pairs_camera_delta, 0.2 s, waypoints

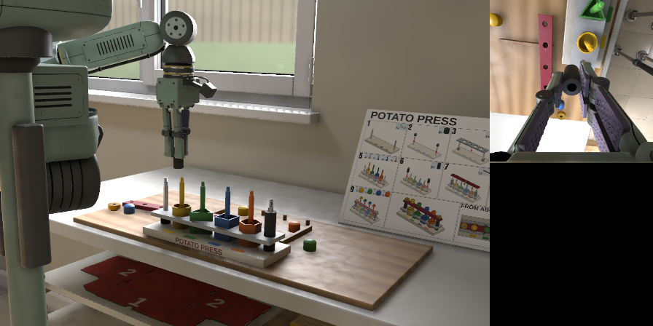R -140 -32 1129, -2 98 20, -46 17 -87, 19. Base. Camera 1184, 3 -98 -19

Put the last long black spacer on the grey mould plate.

position x=-21 y=-3 z=-14 rotation rx=-0.6 ry=-0.1 rz=+0.4 grip=-10 | base forward=+0 left=+0 turn_left=+0.0
